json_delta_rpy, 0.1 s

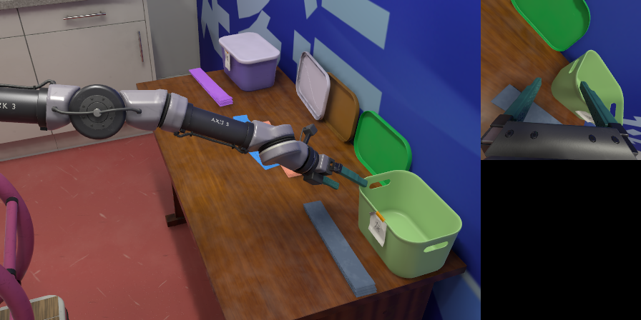R 1199 -257 857, 78 -7 -62, 37 -74 56, 80. Camera 640 -1065 1626, 26 76 -59, 94 -33 -1

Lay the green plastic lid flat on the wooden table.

{"arm": {"position": {"x": -3.4, "y": 0.2, "z": -0.2}, "rotation": {"roll": 0.1, "pitch": 1.2, "yaw": 0.0}}}
